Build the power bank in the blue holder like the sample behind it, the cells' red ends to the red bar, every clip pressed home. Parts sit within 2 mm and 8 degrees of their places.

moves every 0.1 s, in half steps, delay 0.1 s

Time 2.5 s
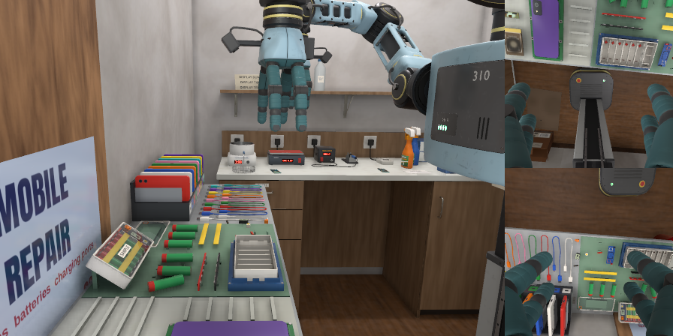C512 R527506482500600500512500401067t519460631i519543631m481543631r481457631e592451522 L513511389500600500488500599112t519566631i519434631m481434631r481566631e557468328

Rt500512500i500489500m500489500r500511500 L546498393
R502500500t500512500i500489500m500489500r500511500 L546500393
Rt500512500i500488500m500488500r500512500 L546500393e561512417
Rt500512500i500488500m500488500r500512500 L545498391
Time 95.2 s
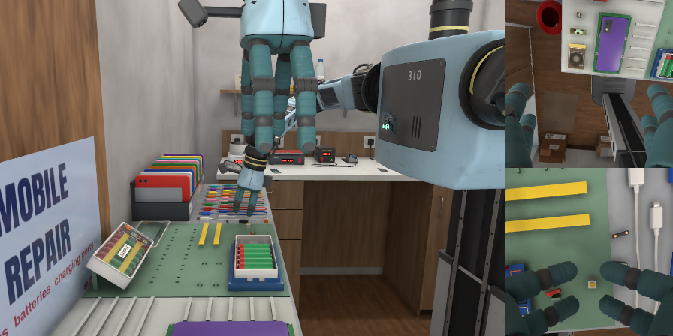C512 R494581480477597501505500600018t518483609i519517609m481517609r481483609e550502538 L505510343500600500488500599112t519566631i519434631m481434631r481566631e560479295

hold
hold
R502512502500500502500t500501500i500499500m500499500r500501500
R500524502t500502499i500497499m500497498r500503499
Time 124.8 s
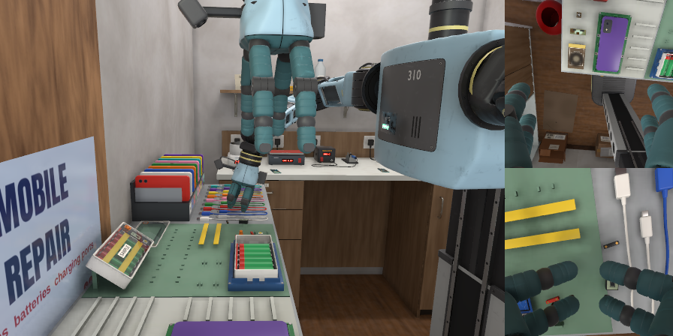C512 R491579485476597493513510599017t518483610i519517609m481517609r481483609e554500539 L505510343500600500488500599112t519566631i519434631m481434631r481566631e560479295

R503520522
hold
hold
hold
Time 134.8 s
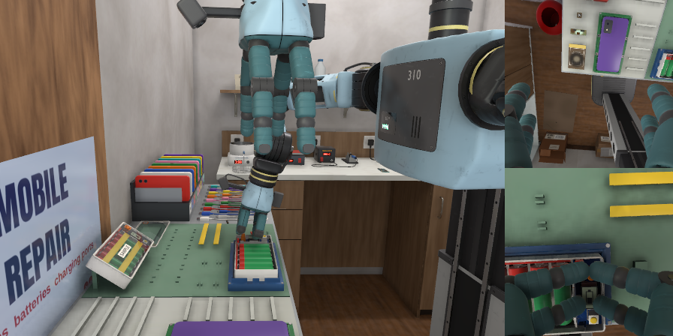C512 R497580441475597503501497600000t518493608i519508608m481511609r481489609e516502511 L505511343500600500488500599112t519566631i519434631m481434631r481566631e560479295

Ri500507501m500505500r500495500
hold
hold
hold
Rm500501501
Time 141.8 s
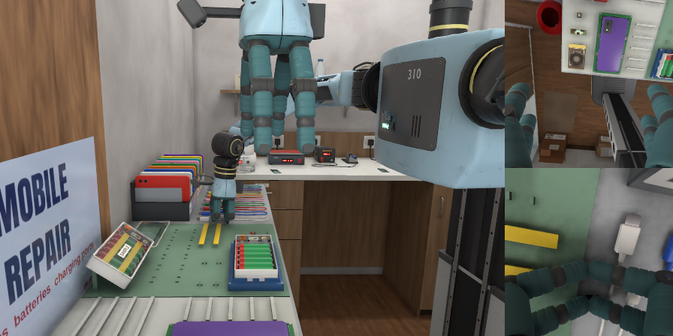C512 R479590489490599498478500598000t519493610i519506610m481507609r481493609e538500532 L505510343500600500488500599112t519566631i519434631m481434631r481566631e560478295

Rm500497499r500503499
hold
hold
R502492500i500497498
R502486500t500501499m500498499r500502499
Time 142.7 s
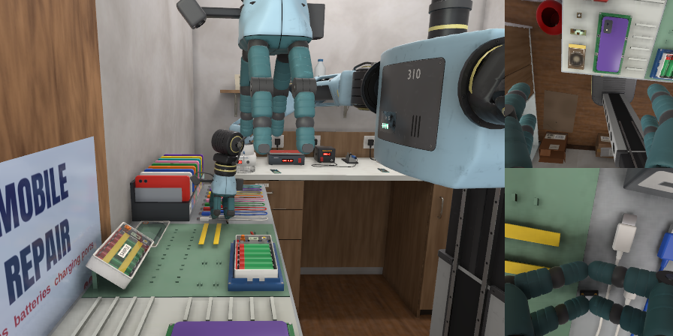C512 R479587489490599498478500598000t519492609i519507609m481508609r481492609e539499533 L505511343500600500488500599112t519566631i519434631m481434631r481566631e560478295

R502482502
Rm500502500
Rt500501500i500500499
Rt500501500i500499500
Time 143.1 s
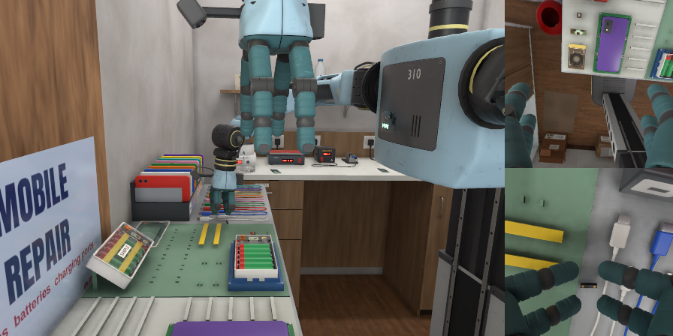C512 R479584489490599498478500598015t519484609i519516609m481515609r481485609e540499533 L505510343500600500488500599112t519566631i519434631m481434631r481566631e560478295

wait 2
R502510500500504500500
R500524500500506500500
R500532500500506500500
R502532500
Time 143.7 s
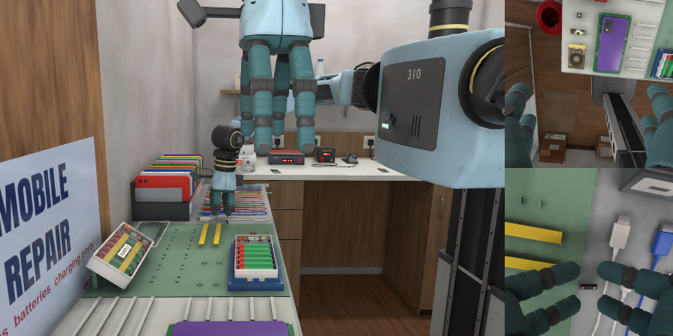C512 R479586489490599498480500598013t519485609i519515609m481515609r481485609e539500533 L505510343500600500488500599112t519566631i519434631m481434631r481566631e560478295

R502520500
hold
hold
R504500499
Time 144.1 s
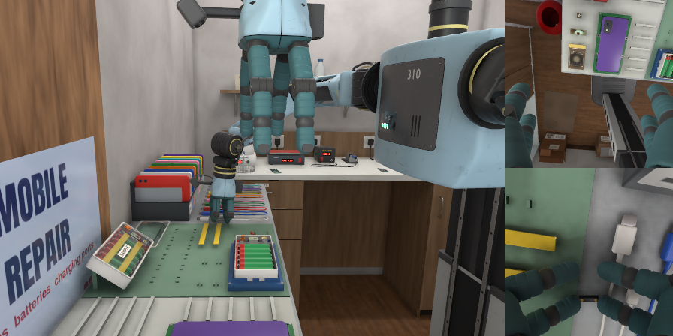C512 R479590489490599498481500598013t519485609i519515609m481515609r481485609e538500532 L505510343500600500488500599112t519566631i519434631m481434631r481566631e561478295

Rt500505500i500495500m500495500r500505500
hold
Rt500505500i500495500m500495500r500505500
Rt500505500i500495500m500499500r500501500
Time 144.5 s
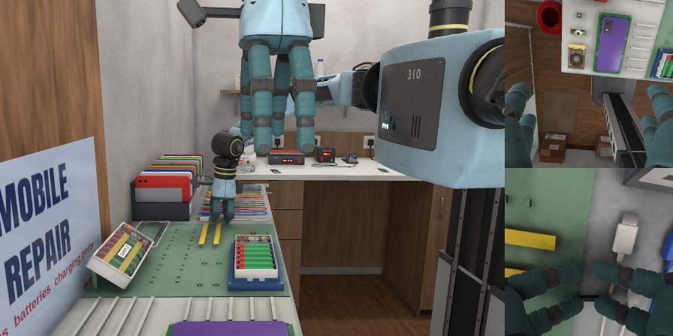C512 R479590489490599498481500598005t519489609i519511609m481513610r481487610e538500532 L505510343500600500488500599112t519566631i519434631m481434631r481566631e561478295

Rt500505500i500495500
Rt500505500i500495500r500500499
Rt500500499i500499498m500496497r500504497
hold
hold
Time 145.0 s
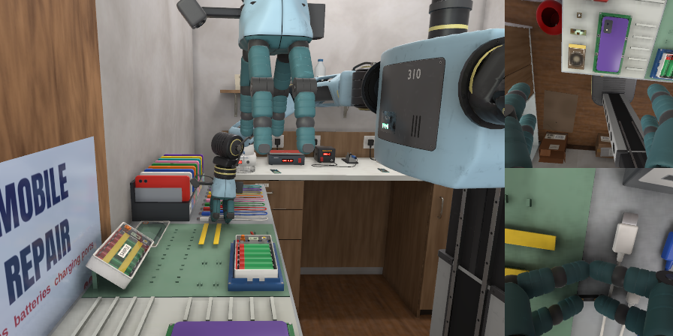C512 R479590489490599498481500598000t519494610i519507610m481513610r481487610e538500532 L505511343500600500488500599112t519566631i519434631m481434631r481566631e560478295

Rt500501499i500498498m500495497r500505497
Rt500502498i500496497m500493495r500508495
Rt500503498i500495497m500492495
R502496500t500501499i500498498m500494496r500506496
R502486500t500499500i500501500m500496497r500504497
R502472498
R508448487500502500500
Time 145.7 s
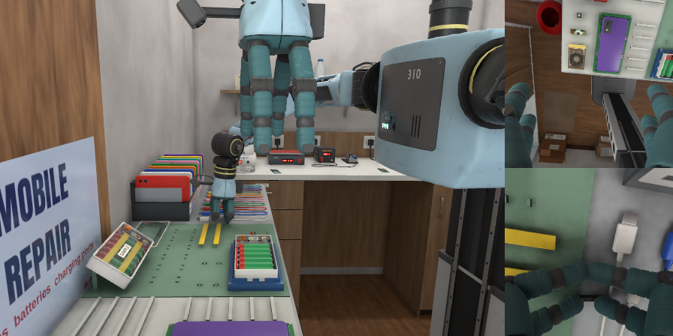C512 R479589489490599498481500598000t519493608i519507608m481513610r481487610e539500533 L505511343500600500488500599112t519566631i519434631m481434631r481566631e561478295

R518430469500504500500t500501500i500498499m500495497r500505497
R532434439500506500500t500503498i500496497m500493495r500508495
R548454411500508500500i500495497m500492495
R556474391500510500500t500501499i500498499m500494496r500506496e459490478
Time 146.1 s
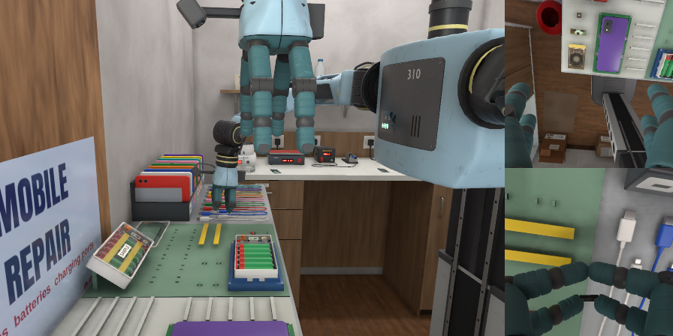C512 R481580485490599498483500598000t519493608i519507607m481513610r481487610e541498533 L505510343500600500488500599112t519566631i519434631m481434631r481566631e560478295

R562488382500510498500t500499501i500500501m500496498r500504498e447490465
R562494380500510498500e437490456
R564496380500510498500
R564498380500510500500
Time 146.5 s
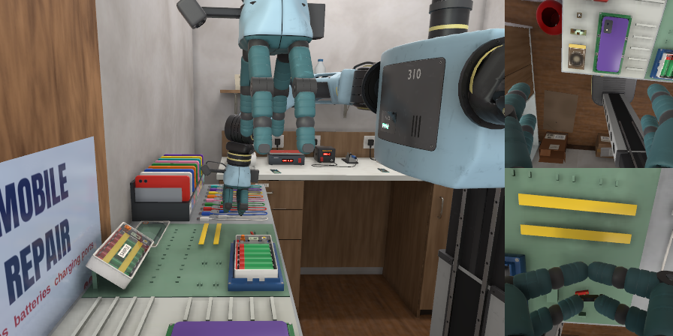C512 R490577466490599499488499599000t519492608i519506608m481513610r481487610e533497529 L505511343500600500488500599112t519566631i519434631m481434631r481566631e560478295

R564498382498510500500t500502499i500498498m500494496r500506496
R561498387498510500500t500503497i500496496m500492494r500508494
R557500399498510498500t500503498r500508495
R542506425t500500501i500501500m500496497r500504497
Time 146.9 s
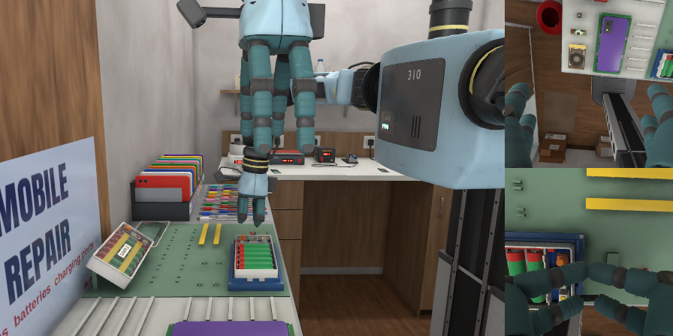C512 R500576447489599500494499600000t519493608i519506608m481513610r481487610e521497517 L505511343500600500488500599112t519566631i519434631m481434631r481566631e560478295

R528512454498504500500t500499501i500501501r500504498e472508457
R513512478498502500500e484500474
Re494502489
Rt500502498i500497498m500494496r500506496
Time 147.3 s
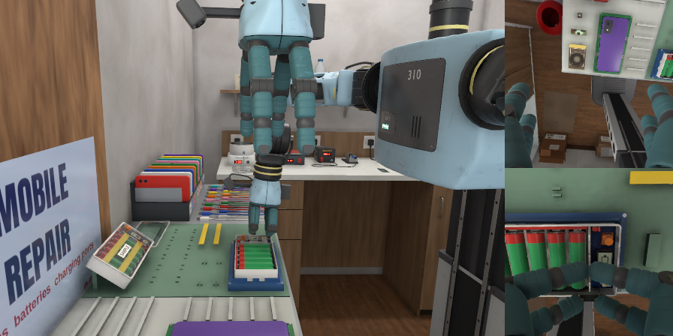C512 R505578436490599500497500600000t519492608i519507608m481513610r481487610e515499509 L505511342500600500488500599112t519566631i519434631m481434631r481566631e560479295

Rt500503498i500495497m500492495r500508495
Rt500503498
Rt500500501i500501500m500496497r500504497
Ri500501500
hold
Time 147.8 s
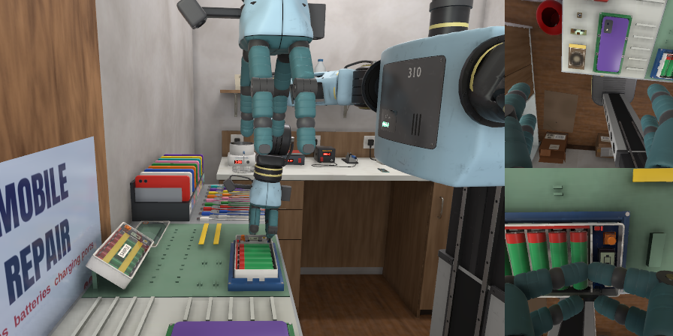C512 R505578436490599500498500600000t519493608i519506608m481513610r481487610e515499509 L505511342500600500488500599112t519566631i519434631m481434631r481566631e561478295

Rm500496498
R500500502t500502498i500497498m500494496r500507496
Rt500503498i500495497m500492495r500509495
hold
Rt500499500i500500501m500496497r500504497
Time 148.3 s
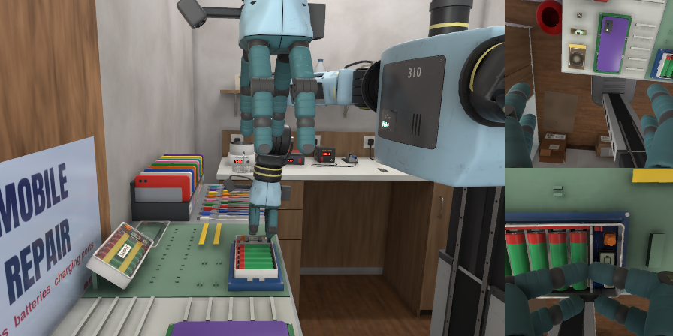C512 R505578436490599500498500600000t519494608i519506607m481513610r481487610e515499509 L505511343500600500488500599112t519566631i519434631m481434631r481566631e561478295

Rt500499500i500501500r500504497
Rm500496498
R502502502
R502506502t500502499i500497499m500494497r500506496
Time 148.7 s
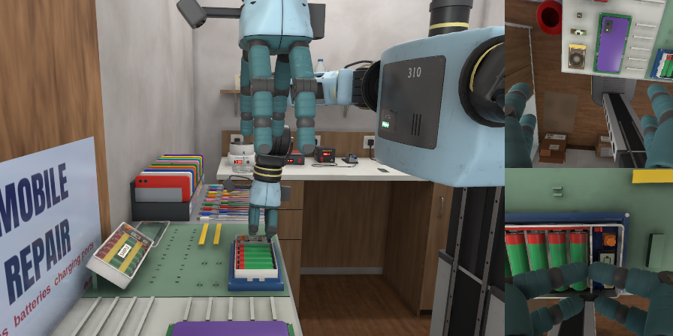C512 R505578436490599500498500600000t519492608i519507608m481513610r481487610e515499509 L505511343500600500488500599112t519566631i519434631m481434631r481566631e561478295

R502512502t500503498i500495497m500492494r500508494
R502514502
R504512501t500499500i500501500m500496497r500504497
R505508503t500500501
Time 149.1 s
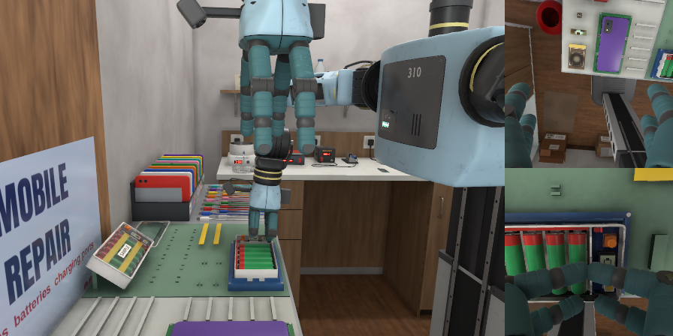C512 R505580436490599500498500600000t519493608i519506607m481513610r481487610e515500508 L505511343500600500488500599112t519566631i519434631m481434631r481566631e561478295

hold
Rt500501500i500499500m500495497r500505497
Rt500500499m500496497r500504497
Rt500497500i500503500m500498498r500502498
Rt500493501i500507501m500502499r500498499
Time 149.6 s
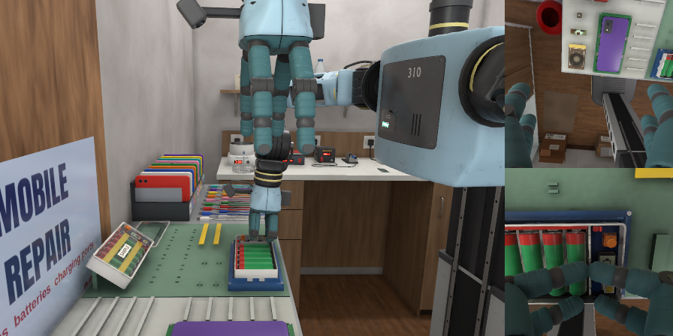C512 R505581436490599500498500600000t519493608i519507608m481513610r481487610e515500509 L505511343500600500488500599112t519566631i519434631m481434631r481566631e561478295

Rt500492501i500508501m500503499r500497499
Rr500497500
hold
hold
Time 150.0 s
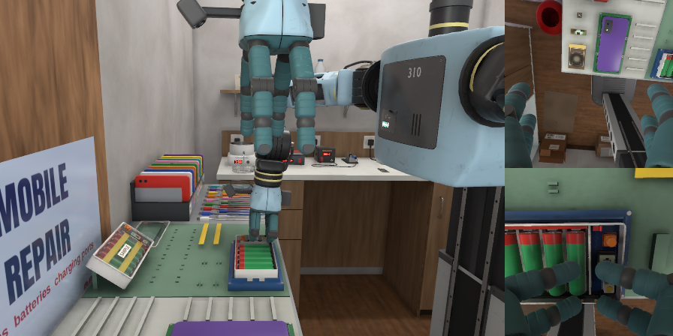C512 R505581437490599500498500600014t519484609i519515609m481515609r481485609e515500509 L505511343500600500488500599112t519566631i519434631m481434631r481566631e561478295

hold
R502498502
R502494502
R502492502
hold
R502496500
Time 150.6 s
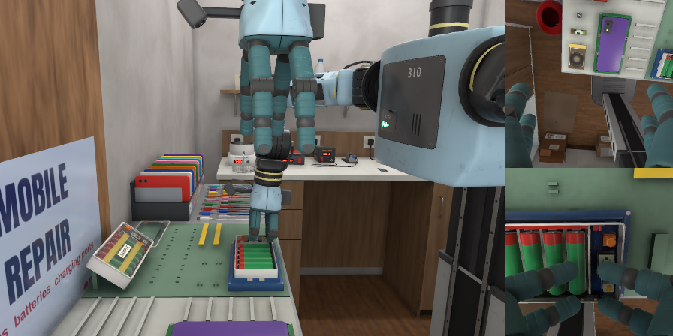C512 R505581437490599500498500600015t519484609i519515609m481516609r481484609e515500509 L505511343500600500488500599112t519566631i519434631m481434631r481566631e561478295

hold
hold
hold
R502498502501500508500t500505500i500495500m500495500r500505500
R500498502500500514500
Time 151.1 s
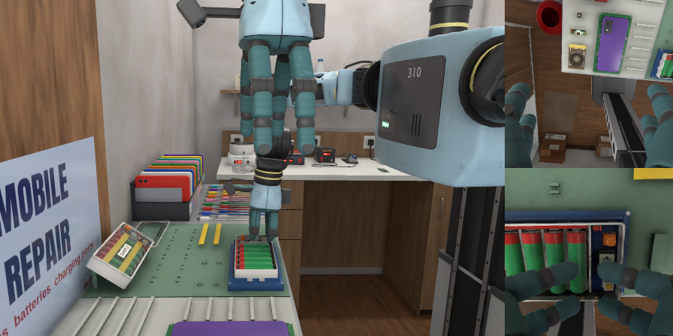C512 R505580436490599500498500600015t519484609i519515609m481516609r481484609e515500509 L505511342500600500488500599112t519566631i519434631m481434631r481566631e561478295

R500496502501500520500t500505500i500495500r500505500
R500496500499500520500t500505500i500495500m500495500r500505500
Rt500505500i500495500m500495500r500505500
R500500500499500508500t500505500i500495500m500495500r500505500
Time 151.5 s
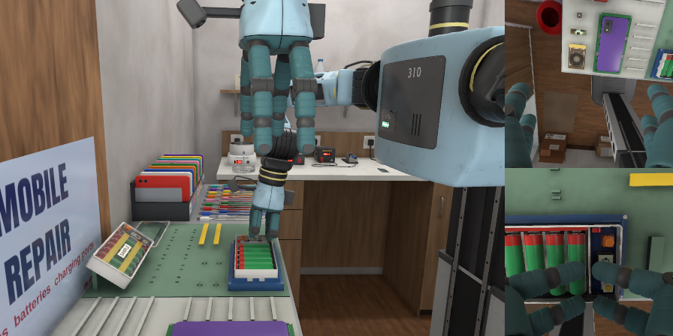C512 R505580436480598500498500600002t519491609i519509609m481510609r481490609e515500509 L505511343500600500488500599112t519566631i519434631m481434631r481566631e561478295

R502506502t500504500i500496500m500495500r500505500
R502514502t500502499i500498499m500498499r500502499
R502520502t500502498i500497498m500497498r500503498
R502526502t500503498i500496498
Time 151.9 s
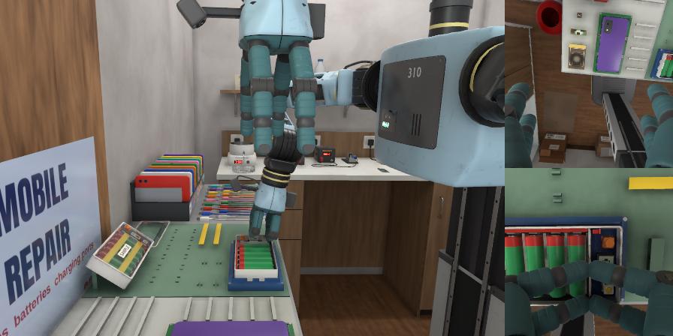C512 R505580436477597500498500600000t519494610i519507610m481507609r481494609e515501508 L505511342500600500488500599112t519566631i519434631m481434631r481566631e561478295

R502530502
R502532502
R503532504t500502498i500497498m500498502r500501502
Rm500499503
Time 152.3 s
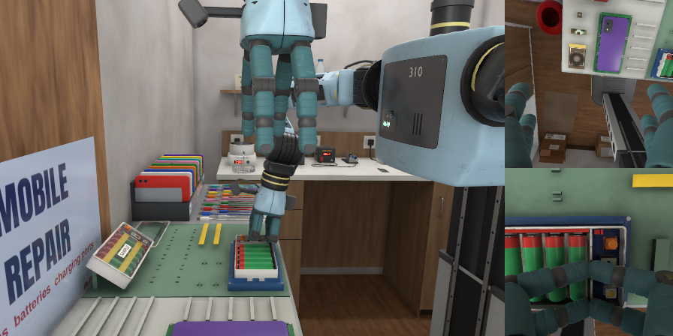C512 R505582436478598499497500600000t519494610i519506610m481506604r481495604e514502508 L505511342500600500488500599112t519566631i519434631m481434631r481566631e561478295

Rt500501498r500500504
Ri500498498m500500505
Rr500499505
Rm500501506
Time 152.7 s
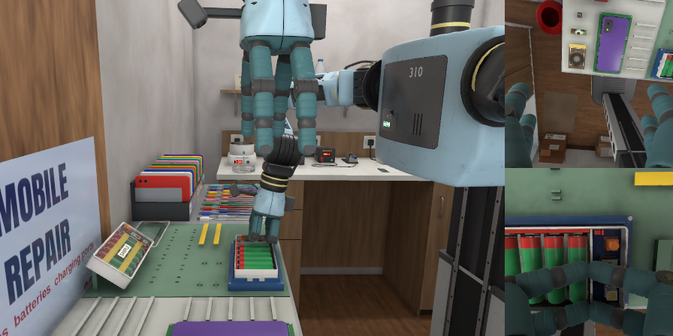C512 R505583436479598499497500600000t519494609i519506609m481506602r481495602e514502508 L505511342500600500488500599112t519566631i519434631m481434631r481566631e560478295

R503516504t500501499m500501506e495500493
R505506503i500499499r500499506e495494493
R505494503m500502506r500498506e498492498
R505482503
R503476508501500504500t500500499i500500499m500503505r500497505
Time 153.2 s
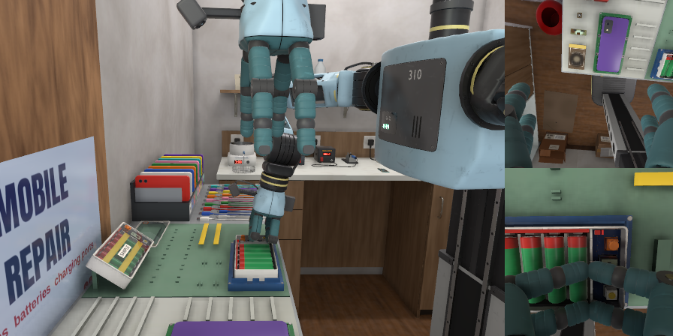C512 R505582436479598499497500600000t519494609i519506609m481506603r481494603e514501508 L505511342500600500488500599112t519566631i519434631m481434631r481566631e560479295

R499472510500498502500t500495500i500505500m500507503r500493503
R494478531500492498500t500489500i500510500m500510502r500489502
R484488559501484494500t500489500i500511500m500510501r500489501
R474498590503476490500r500493501
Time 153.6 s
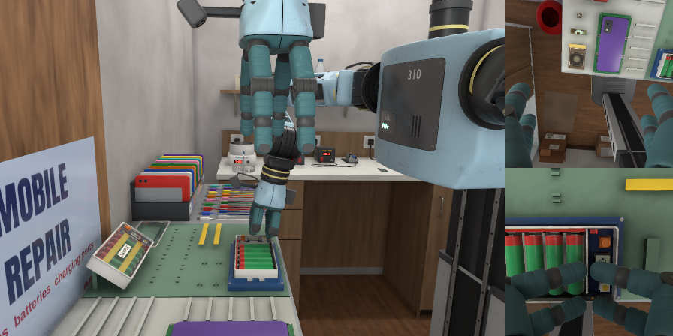C512 R505578438478598499496500600005t519489609i519510609m481512608r481488609e516499510 L505510342500600500488500599112t519566631i519434631m481434631r481566631e561478295

R469504613502470488500t500497500i500504500m500503500r500497500
R468508620502468488500
R472512615502470488500t500501500
R478518590503476490500m500499500r500501500
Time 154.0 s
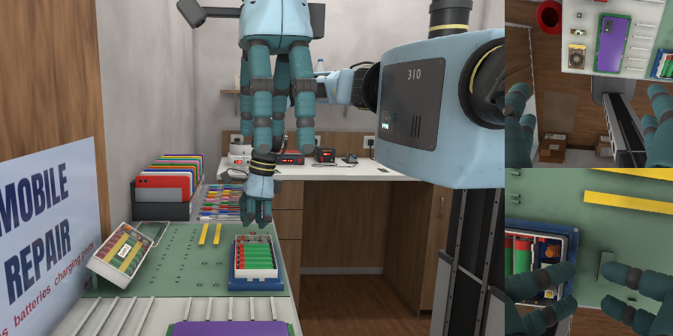C512 R500579454485599497481500598020t519482609i519518609m481519609r481481609e528497525 L505510343500600500488500599112t519566631i519434631m481434631r481566631e561478295

R486526557501484494500i500499500
R494526527
R499518508m500499500r500501500
hold
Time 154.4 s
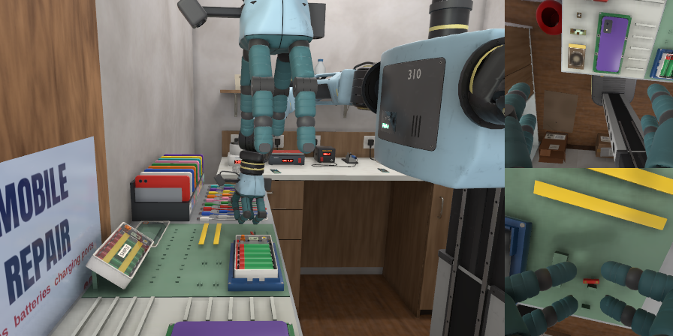C512 R497582466490599496470501595019t519483609i519518609m481518609r481482609e535498530 L505510343500600500488500599112t519566631i519434631m481434631r481566631e560478295

hold
hold
hold
hold
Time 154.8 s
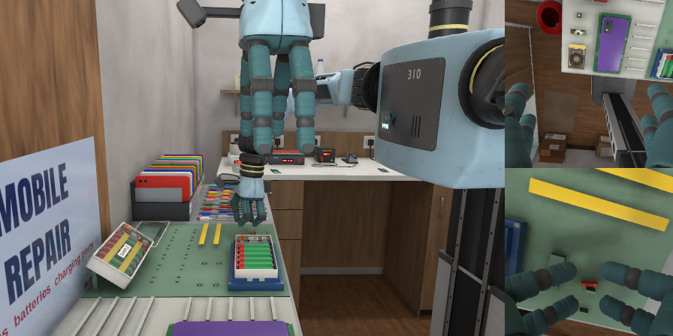C512 R497583466490599497470500595018t519483609i519517609m481517609r481483609e535498530 L505510343500600500488500599112t519566631i519434631m481434631r481566631e560478295

hold
R502500498
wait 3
R502512502502504500500
R503524504502508500500
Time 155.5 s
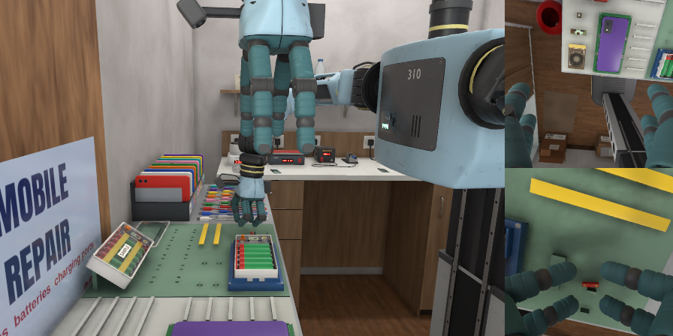C512 R497583466490599497470500595018t519483609i519517609m481517609r481483609e535498530 L505510343500600500488500599112t519566631i519434631m481434631r481566631e560478295

R501532504500508500500
R501532504e489504491
R502522502
hold
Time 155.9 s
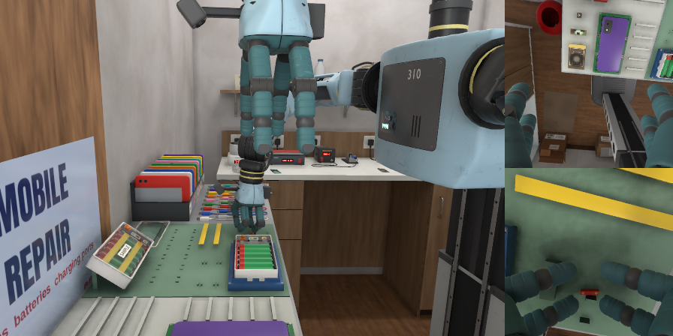C512 R497589467490599497474500596018t519483609i519517609m481517609r481483609e533499529 L505511343500600500488500599112t519566631i519434631m481434631r481566631e560478295

hold
hold
hold
Rt500504500i500495500m500495500r500505500
hold
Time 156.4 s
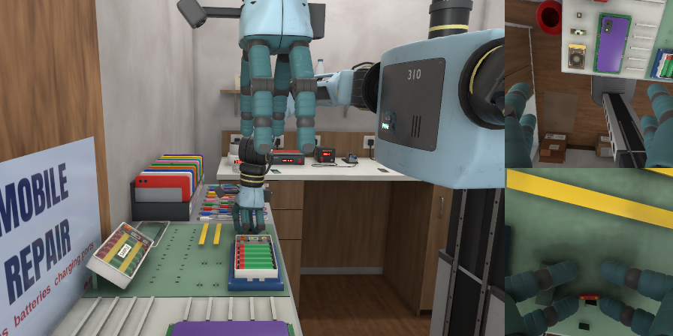C512 R497589467490599497474500596017t519483609i519516609m481516609r481483609e533499529 L505510343500600500488500599112t519566631i519434631m481434631r481566631e560478295

Rt500504500m500495500r500505500
Rt500504500i500495500m500495500r500505500
Rt500504500i500496500m500498500r500503500
Rt500504501i500496501m500500499r500500499
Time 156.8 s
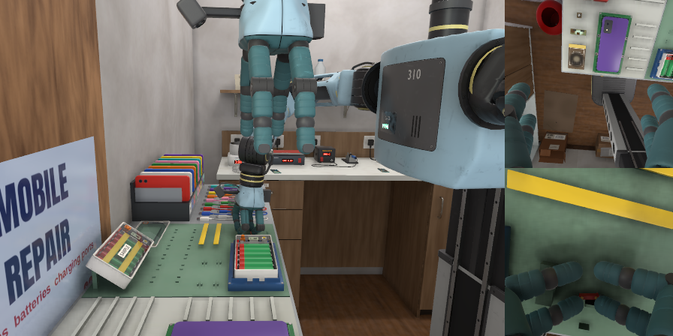C512 R497589466490599497474500596005t519489609i519510609m481513610r481487610e533499529 L505510343500600500488500599112t519566631i519434631m481434631r481566631e560478295

Rt500504500i500495500m500500499r500500499
Rt500505500i500495500
Rt500502500i500499500m500499500r500501500
Rt500500499i500499498m500497498r500504498
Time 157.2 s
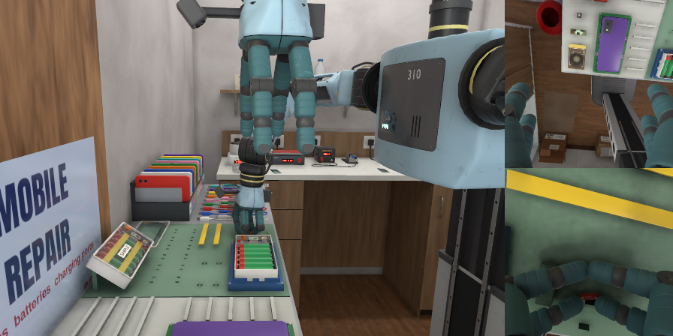C512 R497589467490599497474500596000t519493609i519507609m481513609r481487609e533499529 L505511343500600500488500599112t519566631i519434631m481434631r481566631e560478295

Ri500499498r500503498
Rt500500499i500498498m500496498r500504498
Rt500502498i500496497m500494496r500506496
Rt500503498m500493496r500507496
Rt500501499i500498498m500495497r500505497
Rt500500501i500501500m500497498r500503498
R502498500
R502490500
R502476498t500501499i500498499m500496498r500504498
R499452490500504500500t500502498i500496497m500494496r500506496
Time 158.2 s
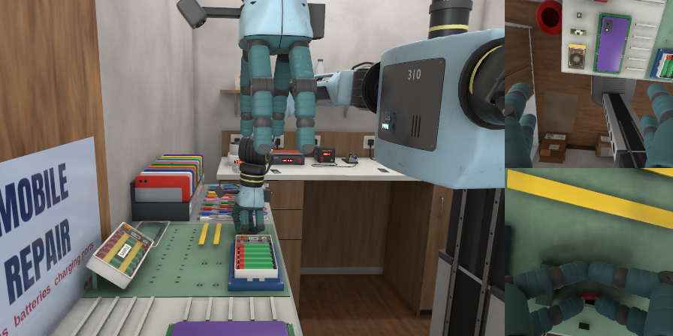C512 R497589466490599497474500596000t519493609i519507608m481513609r481487609e534499529 L505511343500600500488500599112t519566631i519434631m481434631r481566631e560478295

R495436477500506500500i500495497m500493495r500507495
R489438447500512500500t500501499i500498499m500495497r500505497
R480452416502518500500t500499500i500500501m500497498r500503498
R475470394502522500500
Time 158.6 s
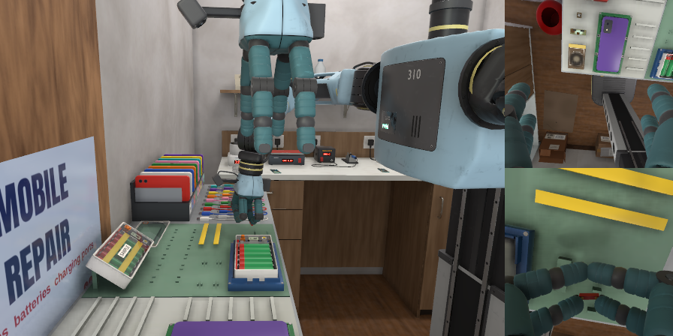C512 R496579461490599498478500598000t519493608i519506607m481513609r481487609e529496526 L505510343500600500488500599112t519566631i519434631m481434631r481566631e560478295

R472484385500524500500e410488402
R474492388498524500500e422494402
R480498402498522500500t500502499i500498498m500495497r500505497
R488506429498516502500t500503498i500496496m500493495r500507495
